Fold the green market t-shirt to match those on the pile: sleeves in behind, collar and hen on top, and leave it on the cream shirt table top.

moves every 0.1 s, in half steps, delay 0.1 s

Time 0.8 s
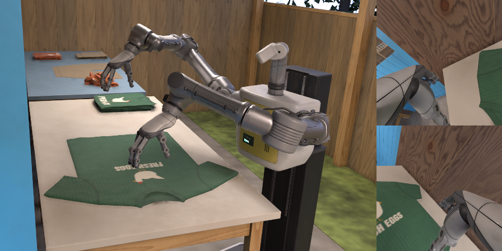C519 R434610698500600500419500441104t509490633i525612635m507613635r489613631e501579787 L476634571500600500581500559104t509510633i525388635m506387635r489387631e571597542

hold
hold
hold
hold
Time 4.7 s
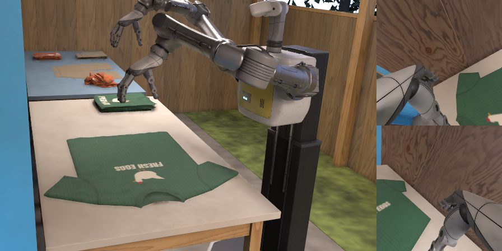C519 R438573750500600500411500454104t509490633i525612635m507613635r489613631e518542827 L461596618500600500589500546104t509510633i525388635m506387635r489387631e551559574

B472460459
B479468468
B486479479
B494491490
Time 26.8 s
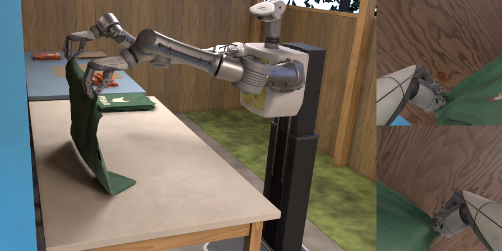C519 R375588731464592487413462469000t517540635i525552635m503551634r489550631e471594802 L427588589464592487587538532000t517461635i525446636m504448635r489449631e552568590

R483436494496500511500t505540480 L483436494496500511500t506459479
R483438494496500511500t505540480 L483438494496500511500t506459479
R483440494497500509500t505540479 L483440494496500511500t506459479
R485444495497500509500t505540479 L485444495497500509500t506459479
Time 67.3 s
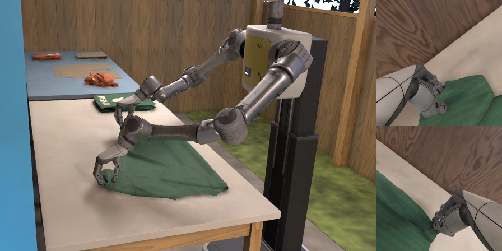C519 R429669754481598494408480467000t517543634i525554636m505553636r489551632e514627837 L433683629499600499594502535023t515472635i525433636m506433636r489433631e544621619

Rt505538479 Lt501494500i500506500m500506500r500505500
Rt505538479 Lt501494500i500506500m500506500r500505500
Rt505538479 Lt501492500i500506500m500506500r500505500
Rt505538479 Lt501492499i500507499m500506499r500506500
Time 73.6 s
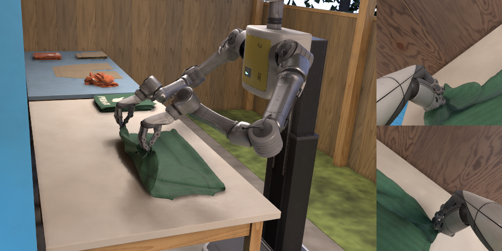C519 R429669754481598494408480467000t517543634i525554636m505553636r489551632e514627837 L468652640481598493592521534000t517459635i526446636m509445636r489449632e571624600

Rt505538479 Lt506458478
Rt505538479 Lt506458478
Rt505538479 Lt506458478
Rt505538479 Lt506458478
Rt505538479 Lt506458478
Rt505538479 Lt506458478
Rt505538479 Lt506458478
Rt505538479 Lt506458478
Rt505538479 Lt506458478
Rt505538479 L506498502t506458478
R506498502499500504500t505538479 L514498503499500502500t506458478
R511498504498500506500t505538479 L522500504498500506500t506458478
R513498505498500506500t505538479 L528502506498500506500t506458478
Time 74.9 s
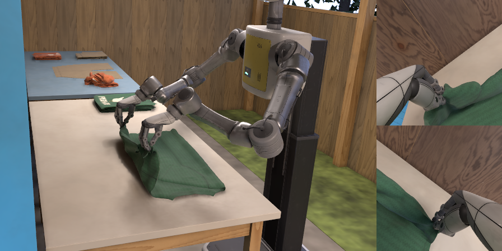C519 R430669754480598493408479467000t517543634i525554636m505553636r489551632e515627838 L469652641480598492592522534000t517459635i526446636m509445636r489449632e572624600

R513498505497500508500t505538479 L530504506500500506500t506458478
R513500505497500508500t505538479 L532506507499500508500t506458478
R515500505497498509500t505538479 L535510508497500508500t506458478
R517500506496498511500t505538479 L539510510497500509500t506458478e534514499
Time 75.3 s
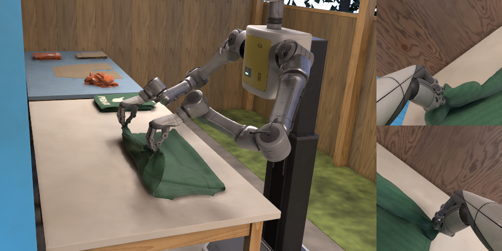C519 R432669755475596491409474467000t517543634i525554636m505553636r489551632e519629839 L475653642475596491590527533000t517459635i526446636m509445636r489449632e578627600

R519502507494500511500t505538479 L543516511496500511500t506458478e540516499
R521506507494500511500t505538479 L547526512496500511500t506458478
R523510508495500513500t505538479 L547532510496500511500t506458478
R521512507495500513500t505538479 L545536512495500513500t506458478
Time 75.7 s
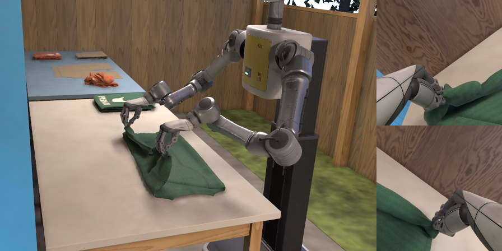C519 R435670756467594488412465468000t517543634i525554636m505553636r489551632e527633841 L484657644467594488588535532000t517459635i526446636m509445636r489449632e587631600

R519514507495500513500t505538479 L542538513495500513500t506458478
R517514506496500511500t505538479 L538540511496500511500t506458478
R517514506496500511500t505538479 L535540510497500509500t506458478e542516513
R513512505497500509500t505538479 L528536510497500509500t506458478e533512509
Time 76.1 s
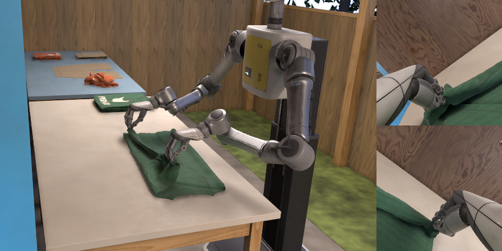C519 R439673758459590485415456469000t517543634i525554636m505553636r489551632e537639840 L492666647459590485584544531000t517459635i526446636m509445636r489449632e599637603

R512512502497500508500t505538479 L523532508497500508500t506458478e526512511
R509510503498500506500t505538479 L515526505t506458478
R508510503499500504500t505538479 L511522504499500504500t506458478
R506506502499500504500t505538480 L511518504t506458478
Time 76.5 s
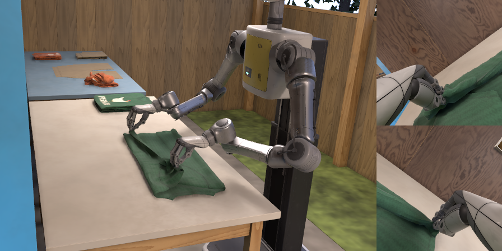C519 R441676758455588483418452470000t517543634i525554636m505553636r489551632e544643839 L496672648455588484582548530000t517459635i526446636m509445636r489449632e605640606

R506504502t505538480 L509514503499500502500t506458478
R506504502499500502500t505538479 L506510500499500502500t506458478
R504504499499500502500t505538479 L504508501t506458478
Rt505538479 L504506501t506458478
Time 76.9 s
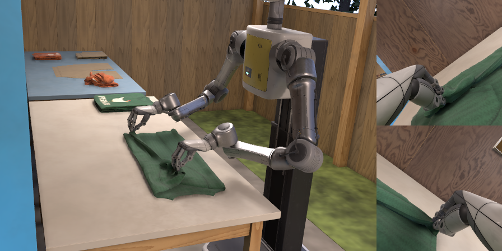C519 R441677759453587483419450470000t517543634i525554636m505553636r489551632e547645838 L497675649454587483582550530000t517459635i526446636m509445636r489449632e608641607

Rt505538479 Lt506458478
Rt505538479 Lt506458478
Rt505538479 Lt506458478
Rt505538479 Lt506458478
Rt505538479 Lt506458478
Rt505538479 Lt506458478
Rt505538479 Lt506458478
Rt505538479 Lt506458478
Rt505538479 Lt506458478
Rt505538479 Lt506458478
Rt505538479 Lt506458478
Rt505538479 Lt506458478
Rt505538479 Lt506458478
Rt505538479 Lt506458478
Rt505538480 Lt506459478
Rt503527486i496486493m501494495r500506500 Lt504469485i495514493m497507495r500494500
Rt499503497i499505499m502511500r500514501 Lt500494496i499495499m498492499r499481502
Rt497483500i500518501m501519500r500526502 Lt497515499i501480499m499481500r500479500
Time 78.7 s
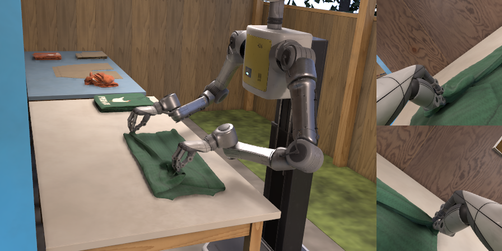C519 R441678758453587483419450470000t517543634i525554636m505553636r489553632e547645837 L497676649454587483582549530000t517459635i524445636m509445636r489447632e608641607

Rt497479501i500520501m500522501r500518500 Lt497520500i503481500m499479500r500486499
Rt497481501i500518499m500515499r500508498 Lt497519501i501482500m499485500r500491499
Rt499493500i500508499m500506499r500504498 Lt499507500i500493500m499494500r500494500
Lt500501500i500499500m500499500
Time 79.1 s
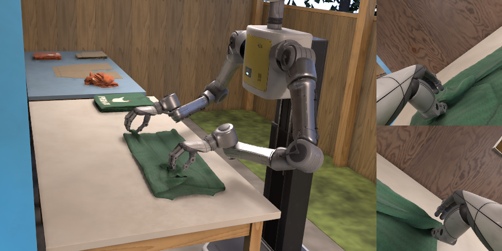C519 R441678758453587483419450470035t514525634i525575636m506576636r489575632e547645837 L497676649454587483582549530036t514475634i525424636m507423635r489426632e608641607

hold
Ri500499500
hold
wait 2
R502498501501500496500 L504500499501500496500
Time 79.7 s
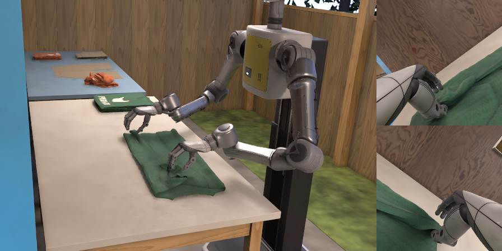C519 R441678758453587483419450470038t514523634i525577635m506578635r489578631e547645837 L497676649454587483582549530038t514476634i525423636m507422635r489422632e608641607

R504500501504500489500e469476517 L506500500503500491500
R504500501505500485500 L508502503505500487500
R506502502505500485500 L509502505505500485500
R508500503505500485500 L511502504506500483500
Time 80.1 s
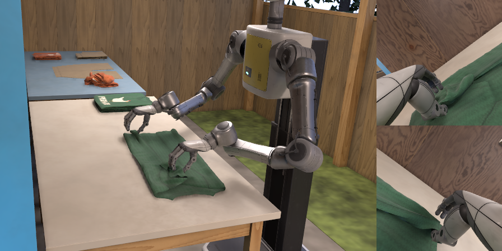C519 R442678759460591485415458469038t514523634i525577635m506578635r489578631e543641840 L499677649460591485585542531038t514476634i525423636m507422635r489422632e608641607

R511500504508500484500 L514502503506500483500
R514502503509500482500 L518504504507500481500
R516504503507500479500 L519504507507500479500e483490488
R519504507508500477500 L523504508508500477500
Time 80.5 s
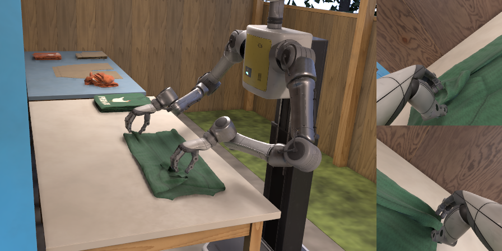C519 R445679760472596490410470467038t514523634i525577635m506578635r489578631e536636843 L502678650473596490590529533038t514476634i525423636m507422635r489422632e606639606

R523504508509500475500 L527504507509500475500
R525502509509500474500e459462513 L532504507509500475500
R528500510509500474500e460462511 L533502508509500475500
R530498511509500480500 L535500510507500479500
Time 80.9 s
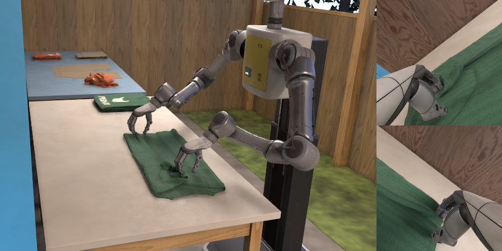C519 R450681762490599496407489466038t514523634i525577635m506578635r489578631e529629846 L509679652490599496593511534038t514476634i525423636m507422635r489422632e603637603

R532498511507500486500 L538498511505500485500
R532496511504500489500 L538496511504500489500
R530494511503500491500 L535494508503500491500
R525490507502500494500 L530492504e505492491
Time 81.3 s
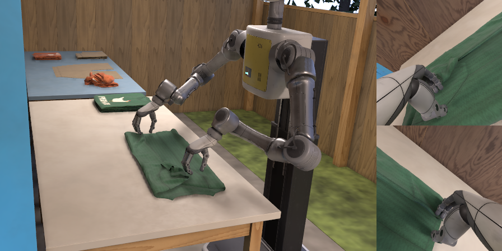C519 R456681764500600500406500466038t514523634i525577635m506578635r489578631e526625849 L516679654500600500594500534038t514476634i525423636m507422635r489422632e604637603

R521488505501500496500 L525490500501500496500e508490490
R518482504 L521486495
R515476505 L520480492
R511474504500496500500 L517476489499504502500
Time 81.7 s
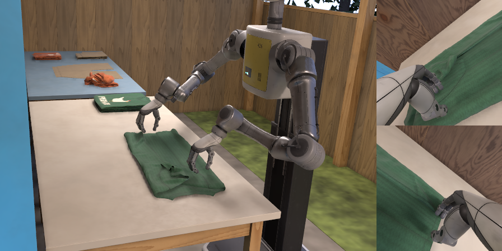C519 R461678765503600501406503466038t514523634i525577635m506578635r489578631e527623851 L522677654503600501594497534038t514476634i525423636m507422635r489422632e607635601

R506472502499494502500 L512476485499506502500
R503468497499490502500 L509472480499510502500
R501466496499488502500 L507468475499512502500
R498464495499486502500 L507466473499514502500
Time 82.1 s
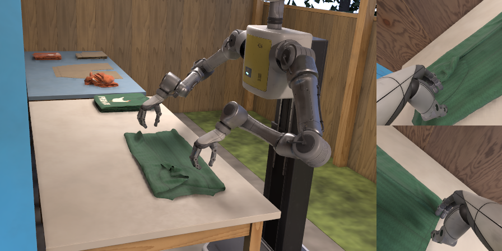C519 R462672766502600501408502461038t514523634i525577635m506578635r489578631e527619853 L524671651502600501596498529038t514476634i525423636m507422635r489422632e610630597

R496464492499486502500 L506466472499514502500
R496468492499490502500 L504470476499510502500
R498474495499492502500 L498474487499508502500e511484487
R499478496497494501500 L489472500501510504500e534582565
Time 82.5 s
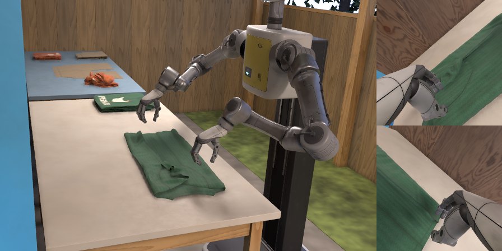C519 R461665764500600501412501453038t514523634i525577635m506578635r489578631e524613855 L524665645500600500598500520038t514476634i525423636m507422635r489422632e613621590

R499480496497494501500 L498480487499506502500e567654640
R501486498 L514494477e557614620
L514502486498498499500
hold
